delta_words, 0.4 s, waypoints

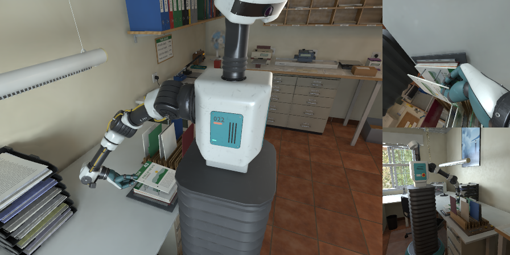R -310 760 790, 97 -6 21, 7 100 -3, 0, tips 16 39 124, 22 52 126, 4 51 125, -12 49 121, -26 53 107. Base. Camera 864, -2 51 86, 100 4 0

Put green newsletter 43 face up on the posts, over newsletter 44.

R down 16 near 1 tipaway 0t501532483i497479489m501493497r500497499l500501501 B500500500
